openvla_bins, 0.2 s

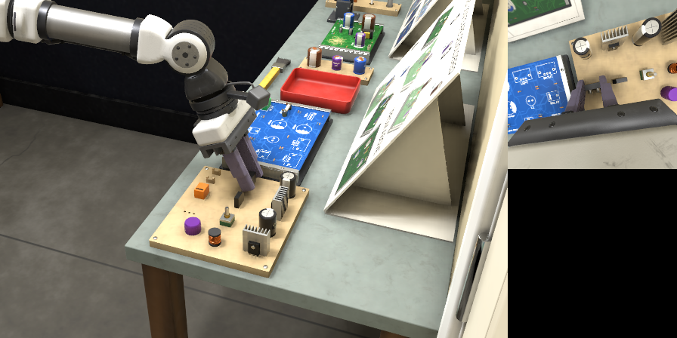R -5 12 984, 38 83 41, -35 54 -76, 27. Base. Camera 612, 1 -81 -58

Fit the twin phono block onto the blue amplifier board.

126 113 127 128 128 128 0 128 128 128
